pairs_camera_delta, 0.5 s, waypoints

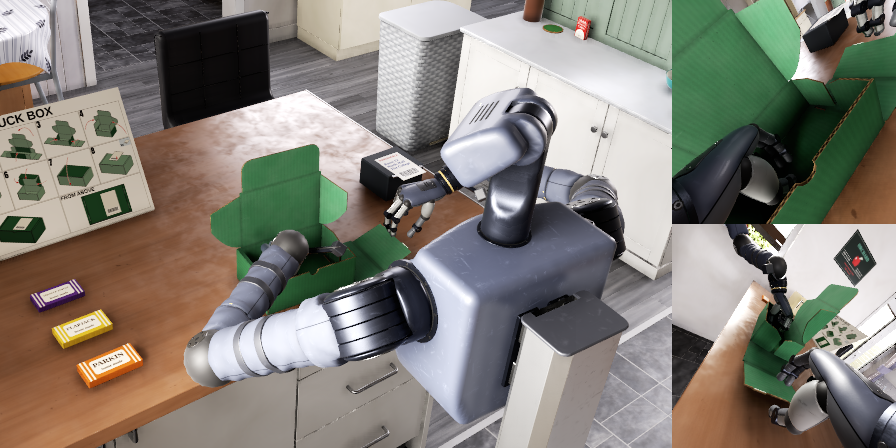R 152 15 1981, -38 82 43, -86 -14 -49, 36, tips 15 21 124, 24 72 126, 7 72 125, -10 40 66, -21 39 60. L -106 118 1870, -8 73 68, 16 68 -71, 16, tips 15 -31 124, 24 -62 125, 6 -62 125, -10 -40 66, -21 -39 59. Base. Camera 2129, 6 -82 -57

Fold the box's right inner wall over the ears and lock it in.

R: position x=-14 y=+27 z=+10 rotation rx=-0.5 ry=-2.4 rz=+0.3 grip=+1 thumb thumb_x=+0 thumb_y=+0 thumb_z=+0 index index_x=+0 index_y=+0 index_z=+0 middle middle_x=+0 middle_y=+0 middle_z=-1 ring ring_x=-1 ring_y=+0 ring_z=+0 little little_x=+0 little_y=+0 little_z=+0 | L: position x=+0 y=+11 z=+7 rotation rx=-0.3 ry=-0.1 rz=+0.0 grip=+8 thumb thumb_x=+2 thumb_y=+7 thumb_z=+2 index index_x=+0 index_y=+0 index_z=+0 middle middle_x=+0 middle_y=+0 middle_z=+0 ring ring_x=+0 ring_y=-1 ring_z=-1 little little_x=+0 little_y=+0 little_z=+0
